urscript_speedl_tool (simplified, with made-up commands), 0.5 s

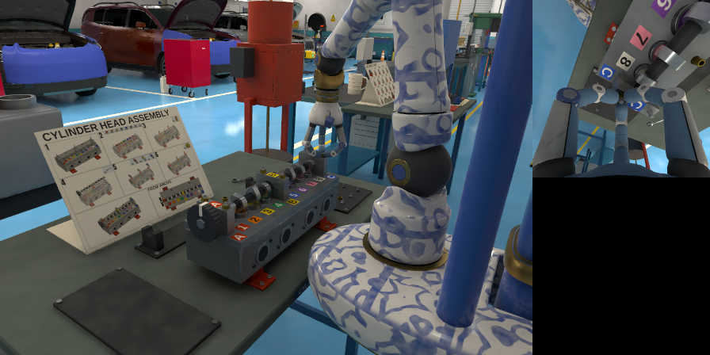R 159 329 1003, 0 100 1, -84 0 54, 10, tips 0 -13 131, 12 6 132, -11 7 132. Base. Camera 507, 1 37 93, 100 -2 0

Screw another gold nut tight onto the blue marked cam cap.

speedl(in_tool([0.000, -0.001, 0.001, 0.02, 0.00, 2.08]), a=5)
rq_move(255)
set_thumb([0.000, 0.000, 0.000])
set_index([0.000, 0.000, 0.000])
set_middle([0.000, 0.000, 0.000])
set_base([0.000, 0.000, 0.000])
